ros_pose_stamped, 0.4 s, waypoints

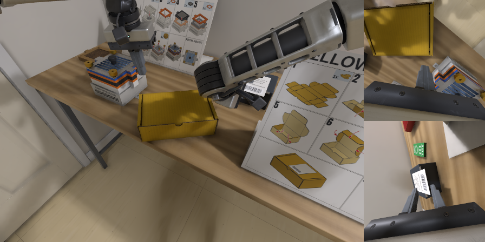R 532 -210 101, 56 -65 -52, -45 28 -85, 32. L 572 95 144, 4 -10 -99, 18 98 -9, 0. Base. Head -2 47. Camera 120 -3 408, 68 -3 -73, -4 -100 0
right_pose: {position: {x: 0.5316, y: -0.2105, z: 0.1014}, orientation: {x: -0.366, y: 0.790, z: -0.473, w: 0.133}}
right_gripper: {position: 0.0321}
left_pose: {position: {x: 0.5724, y: 0.0945, z: 0.1436}, orientation: {x: 0.089, y: 0.994, z: -0.049, w: 0.026}}
left_gripper: {position: 0.0000}
base: {forward: 0.0000, left: 0.0000, turn_left: 0.000}
head: {pan: -0.040, tilt: 0.820}

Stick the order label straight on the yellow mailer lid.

right_pose: {position: {x: 0.5533, y: -0.2362, z: 0.0817}, orientation: {x: -0.365, y: 0.789, z: -0.475, w: 0.135}}
left_pose: {position: {x: 0.5724, y: 0.0946, z: 0.1432}, orientation: {x: 0.089, y: 0.995, z: -0.049, w: 0.026}}
base: {forward: 0.0002, left: 0.0001, turn_left: 0.000}
